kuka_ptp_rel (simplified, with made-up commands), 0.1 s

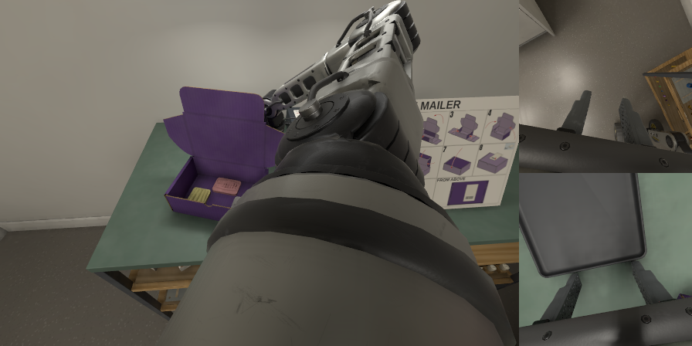R joints 49 100 -91 89 -85 52 -47, 216 -604 17, -7 -5 -100, -58 82 0, 70. L joints 72 63 -76 96 78 -74 17, 506 323 142, 26 -8 -96, -28 -96 1, 40. Torso joints 436. Base. Head -69 46. Camera 69 -75 511, 25 -65 -72, -93 -36 0

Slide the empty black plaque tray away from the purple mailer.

R: PTP_REL {A1 -0.49, A2 0.86, A3 -0.56, A4 0.09, A5 0.25, A6 -0.76, A7 -0.98}
L: PTP_REL {A1 0.00, A2 0.05, A3 0.01, A4 0.06, A5 0.01, A6 0.01, A7 0.01}
